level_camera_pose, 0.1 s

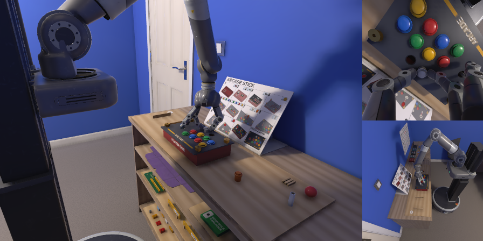R 117 383 909, 0 100 0, -95 0 31, 25, tips 0 -27 175, 30 108 170, 0 21 178, -30 99 175. Base. Camera 477, 0 36 93, 100 -1 0
R529596477500600500405500531025t500500500i500500500m500500500r500500500 B500500500

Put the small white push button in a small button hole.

R529595477500600500405500531030t500497500i500501500m500503500
